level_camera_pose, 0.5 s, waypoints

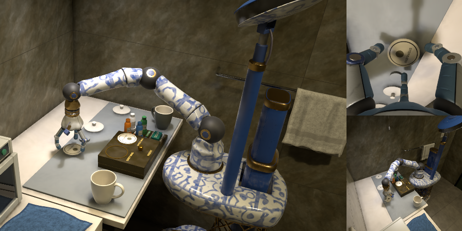R -334 926 1331, -1 100 0, -86 -1 51, 97, tips 0 -56 147, 49 28 147, -49 28 146. Base. Camera 1798, 6 48 87, 99 -11 0
R416731583499600500414499551097t500500500i500500500m500500500 B500500500

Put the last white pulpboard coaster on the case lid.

R417737583500600499414500552089t500505500i495497500m506497500
